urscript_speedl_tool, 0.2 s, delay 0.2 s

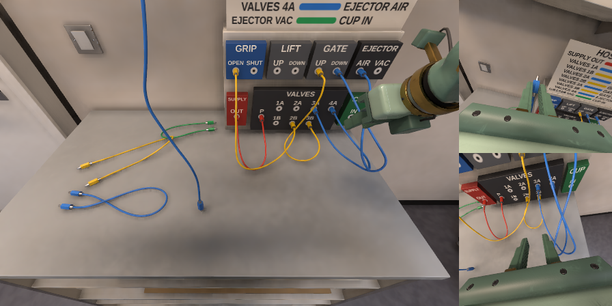R 267 239 317, -6 82 57, 100 0 10, 28. L -97 -99 353, -6 31 95, 100 0 6, 13. Base. Head 0 46. Camera 1288, 0 72 69, 100 0 0

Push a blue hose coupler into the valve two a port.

speedl(in_tool([0.000, 0.000, 0.000, 0.00, 0.00, 0.00]), a=5) # right
rq_move(190) # right
speedl(in_tool([0.000, -0.001, 0.004, 0.01, 0.04, -0.01]), a=5) # left
rq_move(254) # left
set_base([0.000, 0.000, 0.00])
set_head([0.00, 0.00])
